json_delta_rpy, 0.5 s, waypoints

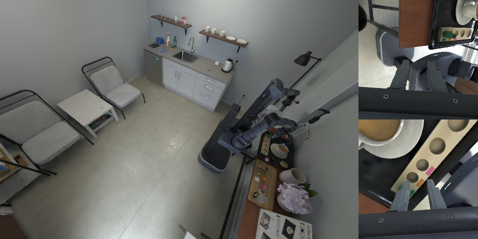R 338 45 1134, 0 1 -100, -75 -67 -1, 29. L 321 417 1216, 0 -57 -82, 0 -82 57, 31. Base. Camera -259 -1094 2167, -27 55 -79, 83 54 9

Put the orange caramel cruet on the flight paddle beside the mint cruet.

{"right": {"position": {"x": 10.1, "y": -185.4, "z": 32.1}, "rotation": {"roll": -0.5, "pitch": -0.1, "yaw": 3.4}}, "left": {"position": {"x": 0.0, "y": 0.3, "z": -0.1}, "rotation": {"roll": 0.1, "pitch": 0.0, "yaw": 0.0}}, "base": {"forward": 0.0, "left": 0.1, "turn_left": 0.0}}
